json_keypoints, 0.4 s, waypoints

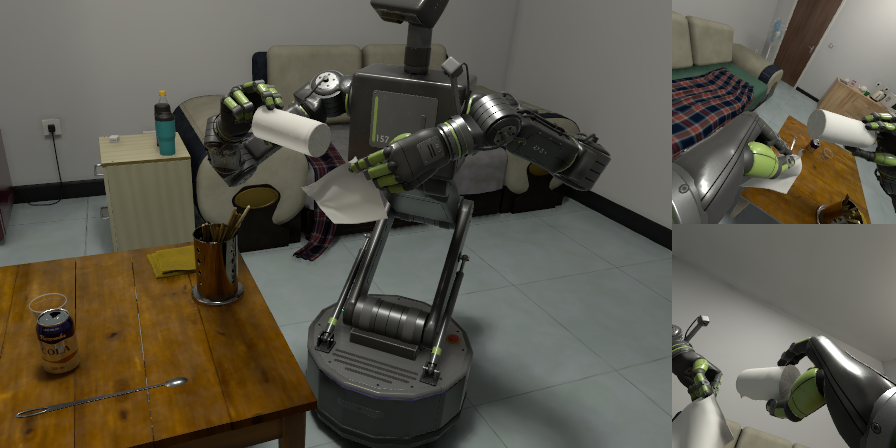R 603 -85 1067, 54 83 -13, 16 5 99, 51, tips 15 10 124, 24 74 125, 7 77 126, -10 43 56, -22 42 51. L 613 75 1017, -11 -87 -48, -99 11 3, 0, tips 15 -39 125, 18 -52 126, 6 -45 63, -10 -43 56, -22 -42 51. Camera 1427 360 1323, -84 -33 -43, -39 92 5
{"right": {"points": [538.2, -184.9, 1082.8, 597.9, -87.2, 1032.5, 609.0, -83.6, 1102.1], "thumb": [14.9, 10.1, 124.4], "index": [23.6, 74.0, 125.2], "middle": [6.6, 77.3, 125.7], "ring": [-9.8, 42.9, 55.6], "little": [-21.9, 42.0, 51.1]}, "left": {"points": [626.9, 179.3, 1075.0, 603.6, 76.1, 1017.6, 623.4, 73.9, 1016.9], "thumb": [15.4, -39.3, 125.0], "index": [17.6, -51.9, 125.8], "middle": [6.4, -44.7, 62.9], "ring": [-9.9, -43.2, 55.9], "little": [-21.8, -41.6, 51.1]}}

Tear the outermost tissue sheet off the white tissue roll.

{"right": {"points": [549.4, -182.0, 1087.4, 603.3, -99.1, 1013.8, 614.7, -79.8, 1065.3], "thumb": [16.0, 27.7, 122.4], "index": [22.8, 66.9, 124.7], "middle": [6.4, 69.3, 123.9], "ring": [-10.7, 42.6, 55.8], "little": [-21.5, 42.0, 51.2]}, "left": {"points": [624.3, 190.8, 1042.8, 600.0, 96.3, 972.3, 620.2, 93.6, 971.9], "thumb": [16.0, -51.7, 121.0], "index": [18.5, -40.6, 122.1], "middle": [6.4, -44.7, 62.8], "ring": [-10.0, -43.4, 55.7], "little": [-21.2, -40.9, 51.4]}}
